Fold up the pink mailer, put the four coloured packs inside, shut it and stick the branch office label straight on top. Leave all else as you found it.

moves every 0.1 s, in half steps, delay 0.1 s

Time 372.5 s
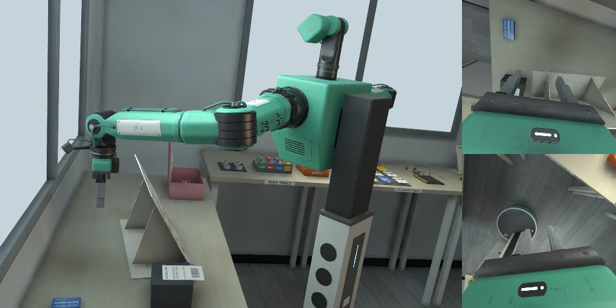C515 R590606774500600500568500573036e683555777 L415630540500600500477500597074e502556513

Re502500500 L481570425e482512507
L483572426e478514510
L483572426500498500500e473512513
L483572426e462516518
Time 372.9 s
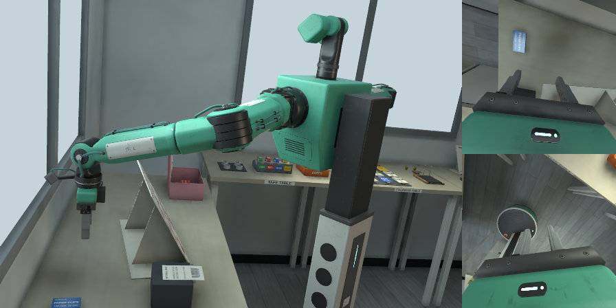C515 R590606774500600500568500573036e683554777 L412644526500600501477500597074e498558514

L483572428e460516521
L482572432e453522526
L486572443e448520531
L491568458
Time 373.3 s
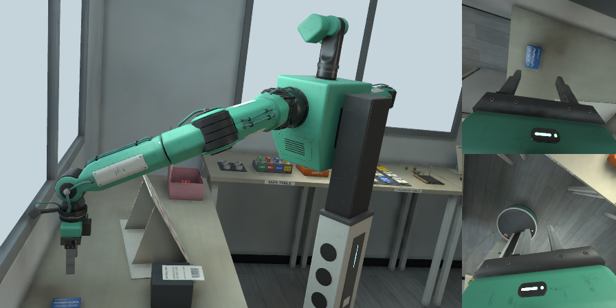C515 R590606774500600500568500573036e683555777 L407662509501600501476499597074e486563520

L496546475
L499522492
L504508499
L504502501e491494506
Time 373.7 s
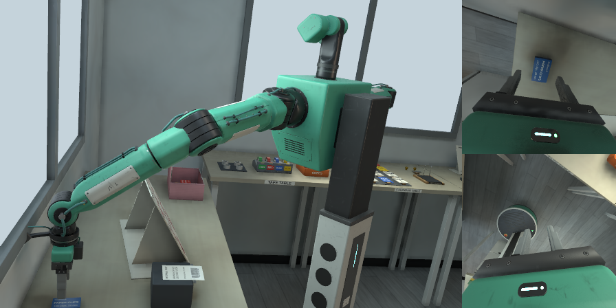C515 R590606774500600500568500573036e683554777 L406671504500600501476500597074e480564524

Le493494505
hold
hold
hold
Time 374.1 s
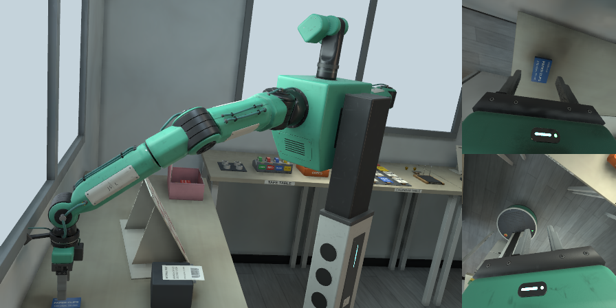C515 R590606774500600500568500573036e683555777 L406672504500600500476500597074e479563525

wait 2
L504498501
L506498503
L504496501
hold
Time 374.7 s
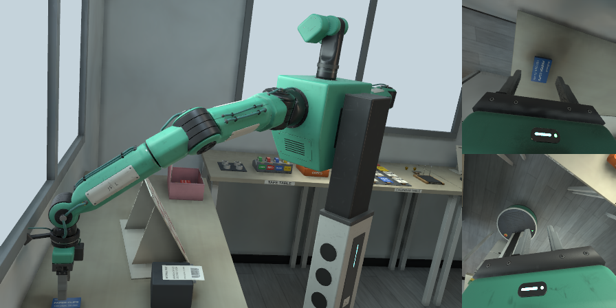C515 R590606774500600500568500573036e683555777 L406672504501600500476500597074e479563525

hold
hold
L505514505500500502497e477484514
L506530509e452478532
